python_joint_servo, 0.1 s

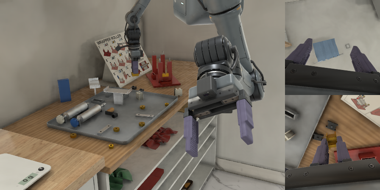R joints 8 96 -62 100 -35 -2 -91, 220 -592 961, 0 0 -100, 11 -99 0, 23. L joints -20 0 66 134 0 -70 -10, 161 702 1208, 19 82 -54, -77 47 44, 94. Torso joints 626. Base. Camera 331 1212 1499, -8 -93 -35, -99 10 -4
right.servo_j([0.132, 1.678, -1.081, 1.742, -0.616, -0.030, -1.596])
right.gripper.move(0.023)
left.servo_j([-0.348, -0.003, 1.155, 2.338, -0.004, -1.221, -0.168])
left.gripper.move(0.094)
torso.move(0.626)
base.move(0.000, 0.000, 0.000)

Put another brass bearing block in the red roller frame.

right.servo_j([0.100, 1.773, -1.146, 1.718, -0.514, 0.077, -1.628])
right.gripper.move(0.000)
left.servo_j([-0.350, -0.003, 1.153, 2.339, -0.001, -1.221, -0.168])
